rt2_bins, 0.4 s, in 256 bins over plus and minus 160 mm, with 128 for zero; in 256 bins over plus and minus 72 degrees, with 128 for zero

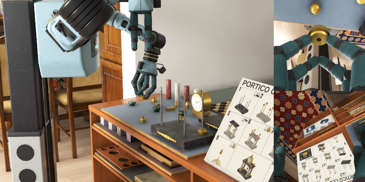R 269 -231 424, 0 0 -100, 0 100 0, 112, tips 19 -66 131, 19 66 131, -19 66 131, -19 -66 131. L 260 302 140, -27 -21 -94, 62 -79 0, 20, tips 18 17 130, 19 -19 131, -19 -6 127, -19 5 127. Base. Camera 276 -1463 603, -2 97 -25, 100 1 -2

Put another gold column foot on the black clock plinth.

0 128 128 128 128 128 128 0 128 128 128 128 128 128 128 128 128 128 128 128 171 84 165 128 128 127 244 128 130 129 128 125 130 128 125 130 128 131 130 128 128 128
